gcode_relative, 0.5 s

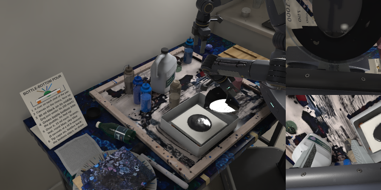R 506 -217 1092, 0 0 -100, -22 98 0, 74. L 381 45 996, -60 -10 -79, 16 -99 0, 12. Base. Camera 836 1064 1854, -2 -76 -64, -100 3 0

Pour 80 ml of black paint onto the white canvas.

T1 G91 G1 X0.0 Y-0.1 Z0.0
T2 G91 G1 X6.8 Y0.9 Z2.2 A-0.7 B5.0 C0.0 S0.0
